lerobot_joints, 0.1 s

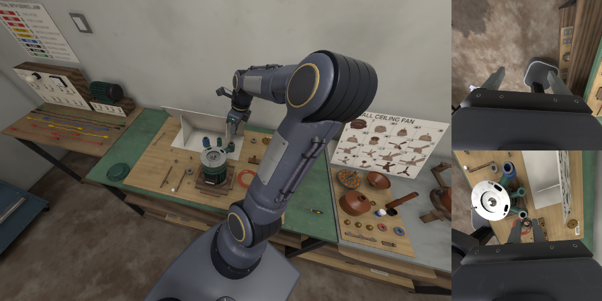R joints 18 2 -17 103 -11 59 -50, 349 -446 296, 14 4 -99, 31 -95 0, 22. L joints -33 32 -77 86 16 74 -26, 436 400 324, 0 -1 -100, 26 -96 1, 92. Torso joints 564. Base. Head -46 52. Camera 24 -55 792, 43 -45 -78, -72 -69 0
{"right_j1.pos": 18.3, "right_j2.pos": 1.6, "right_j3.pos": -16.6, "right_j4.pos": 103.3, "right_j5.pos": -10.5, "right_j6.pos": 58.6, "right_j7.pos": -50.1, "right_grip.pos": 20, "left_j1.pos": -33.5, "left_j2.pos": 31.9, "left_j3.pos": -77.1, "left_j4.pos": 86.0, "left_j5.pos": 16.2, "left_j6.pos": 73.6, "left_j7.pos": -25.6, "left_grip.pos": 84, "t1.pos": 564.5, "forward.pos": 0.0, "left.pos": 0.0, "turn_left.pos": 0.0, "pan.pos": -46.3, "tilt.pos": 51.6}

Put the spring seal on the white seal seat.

{"right_j1.pos": 15.1, "right_j2.pos": 1.3, "right_j3.pos": -13.4, "right_j4.pos": 109.1, "right_j5.pos": -11.2, "right_j6.pos": 55.4, "right_j7.pos": -53.7, "right_grip.pos": 0, "left_j1.pos": -33.5, "left_j2.pos": 31.9, "left_j3.pos": -77.1, "left_j4.pos": 86.1, "left_j5.pos": 16.3, "left_j6.pos": 73.5, "left_j7.pos": -25.6, "left_grip.pos": 84, "t1.pos": 564.5, "forward.pos": 0.0, "left.pos": 0.0, "turn_left.pos": 0.0, "pan.pos": -46.3, "tilt.pos": 51.6}
